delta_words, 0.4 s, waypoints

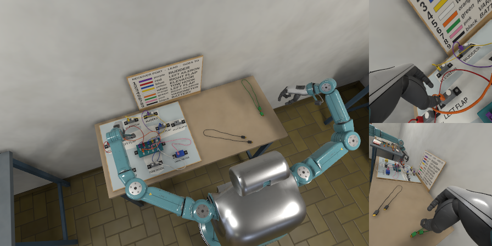R 525 1114 658, -28 95 -14, -85 -18 50, 15, tips 15 26 124, 15 68 126, 7 44 74. L -382 1248 532, 0 100 0, 33 0 -94, 15, tips 15 -26 125, 15 -68 125, 7 -43 73. Base. Camera 1356, -2 90 43, 100 2 0

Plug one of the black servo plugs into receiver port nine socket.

R right 0 open 1t500499501i500500500m500500500 L right 82 up 37 cw 3 tipright 4 open 1t500500500i499500500m499499501
